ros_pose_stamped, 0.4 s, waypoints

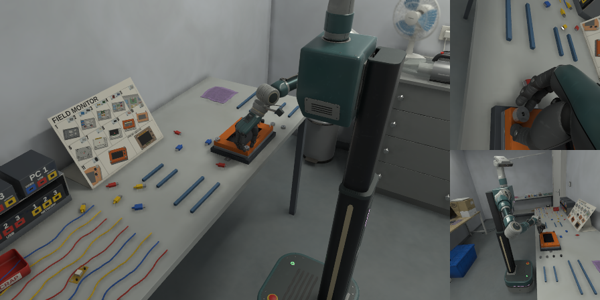R 357 -62 870, -1 -1 -100, 45 89 -1, 25, tips 15 27 124, 23 67 125, 6 67 126, -10 41 65, -21 39 59. Base. Camera -233 1048 1715, 44 -70 -57, -85 -52 -2
pose: {position: {x: 0.3568, y: -0.0616, z: 0.8703}, orientation: {x: -0.230, y: -0.973, z: 0.004, w: 0.003}}
gripper: {position: 0.0247}
thumb: {thumb_x: 0.0150, thumb_y: 0.0269, thumb_z: 0.1244}
index: {index_x: 0.0234, index_y: 0.0666, index_z: 0.1255}
middle: {middle_x: 0.0062, middle_y: 0.0665, middle_z: 0.1258}
ring: {ring_x: -0.0101, ring_y: 0.0406, ring_z: 0.0654}
little: {little_x: -0.0214, little_y: 0.0385, little_z: 0.0592}
base: {forward: 0.0000, left: 0.0000, turn_left: 0.000}

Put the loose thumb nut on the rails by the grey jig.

pose: {position: {x: 0.3573, y: -0.0604, z: 0.8708}, orientation: {x: -0.611, y: -0.792, z: 0.001, w: 0.000}}
gripper: {position: 0.0151}
thumb: {thumb_x: 0.0150, thumb_y: 0.0318, thumb_z: 0.1244}
index: {index_x: 0.0234, index_y: 0.0616, index_z: 0.1255}
middle: {middle_x: 0.0062, middle_y: 0.0605, middle_z: 0.1258}
ring: {ring_x: -0.0101, ring_y: 0.0399, ring_z: 0.0660}
little: {little_x: -0.0208, little_y: 0.0387, little_z: 0.0587}
base: {forward: 0.0000, left: -0.0001, turn_left: 0.000}
